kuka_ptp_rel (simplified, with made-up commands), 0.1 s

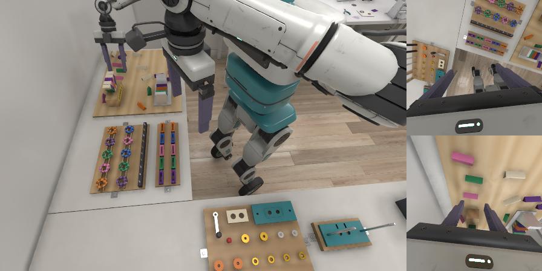R joints 101 72 -116 68 -58 68 -72, 505 -488 917, 20 34 -92, -86 51 1, 61. L joints 127 30 -99 94 -58 98 -117, 423 123 1168, 0 0 -100, 0 -100 0, 128. Torso joints 386. Base. Camera 569 419 1532, -30 -47 -83, -86 52 2

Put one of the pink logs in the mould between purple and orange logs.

R: PTP_REL {A1 -0.48, A2 -0.36, A3 0.10, A4 -0.81, A5 0.37, A6 -0.04, A7 -0.56}
L: PTP_REL {A1 0.02, A2 0.02, A3 0.01, A4 0.06, A5 0.01, A6 0.00, A7 0.03}
